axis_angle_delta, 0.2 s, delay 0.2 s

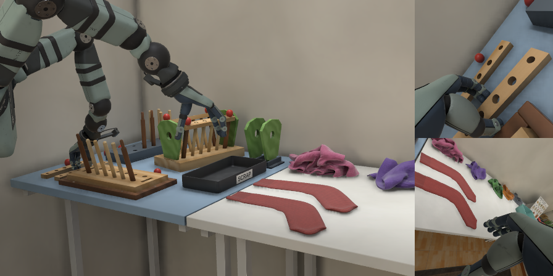R 541 -238 254, 0 0 -100, 100 1 0, 81, tips 13 -10 103, 18 89 104, 3 90 105, -11 90 102. L 306 487 13, 0 1 -100, 61 -79 -1, 39, tips 13 -14 105, 20 -65 105, 5 -65 105, -8 -33 55. Base. Camera 227 -1532 531, 24 95 -21, 97 -26 -4

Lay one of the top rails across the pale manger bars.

right position: 0.0 0.0 0.0
left position: 0.0 0.0 0.0; gripper: 2.5; thumb: 0.0 -0.7 0.0; index: 0.0 0.8 0.0; middle: 0.0 0.8 0.0; ring: 0.0 0.0 0.0
base: 0.0 0.0 0.0
